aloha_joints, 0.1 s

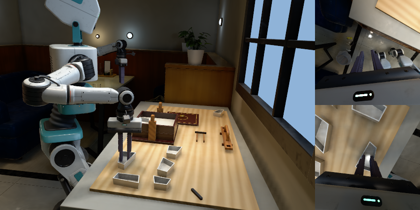R joints 99 134 -108 127 -102 85 -71, 149 -523 31, 0 0 -100, -91 41 0, 18. L joints 85 62 -68 113 -85 107 49, 407 294 183, 1 0 -100, -5 -100 0, 28. Torso joints 353. Base. Camera -151 -1390 519, 43 86 -27, 90 -44 4
[1.483, 1.078, -1.180, 1.976, -1.489, 1.872, 0.852, 0.22, 1.735, 2.333, -1.880, 2.223, -1.778, 1.491, -1.236, 0.14, 0.353, 0.000, 0.000, 0.000]

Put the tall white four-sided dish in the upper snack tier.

[1.483, 1.078, -1.180, 1.976, -1.489, 1.872, 0.852, 0.22, 1.735, 2.334, -1.881, 2.224, -1.779, 1.490, -1.236, 0.23, 0.353, 0.000, 0.000, 0.000]
